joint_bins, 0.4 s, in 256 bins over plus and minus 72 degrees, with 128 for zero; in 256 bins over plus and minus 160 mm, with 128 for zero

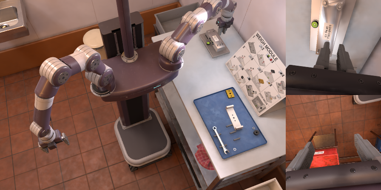R joints 60 13 39 95 0 33 -60, 237 -498 244, 0 0 -100, 0 100 0, 94. L joints 115 67 12 51 0 50 -117, -171 673 136, 1 -1 -100, 2 100 -1, 21. Torso joints 888. Base. Camera 824 -224 1496, -48 15 -87, 37 93 -4

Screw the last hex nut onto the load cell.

128 128 128 128 128 128 128 255 126 116 131 138 128 128 130 48 128 128 128 128
